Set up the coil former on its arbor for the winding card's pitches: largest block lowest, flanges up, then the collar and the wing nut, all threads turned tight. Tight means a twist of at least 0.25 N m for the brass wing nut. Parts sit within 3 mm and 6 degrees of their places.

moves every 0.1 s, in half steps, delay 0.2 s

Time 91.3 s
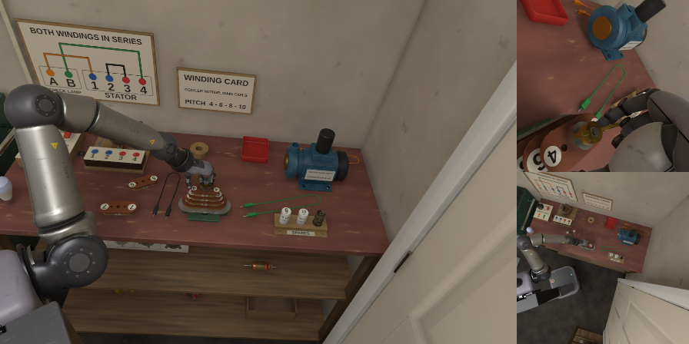C545 R480694425500600500595500532034t513507605i515571605m505537562r491534555e409605382

R446500516i498497501
R459500536i499494501
R479500552i500492501
R502500559i503492501
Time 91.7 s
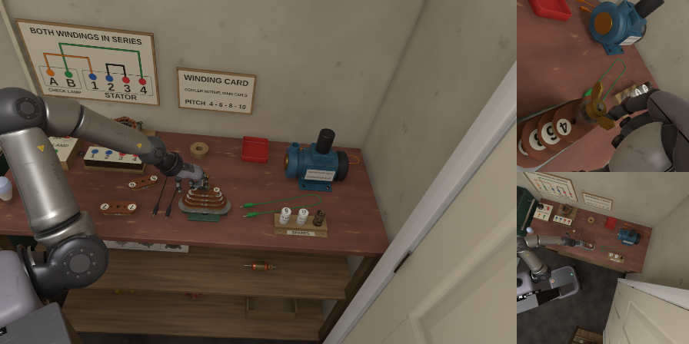C545 R473694422500600500595500531038t513507605i511579605m505537562r491534555e402605378

R526502553i502495500
R543500533i503497500
R552500508
R549498481i501503500
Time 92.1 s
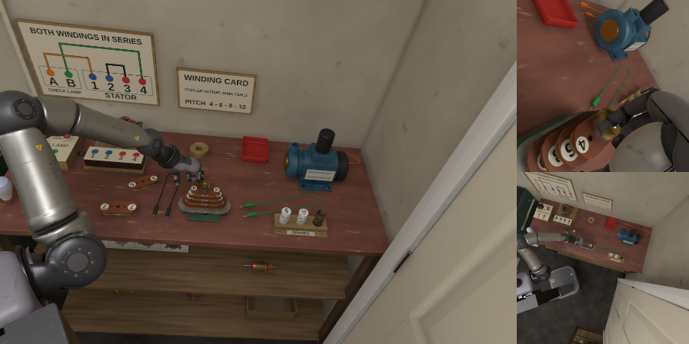C545 R472694429500600500595500531033t513507605i511569606m505537562r491534555e401609382

R537498458i501504500
R515498446i500505500
R492498442i499505500
R470498452i499505500
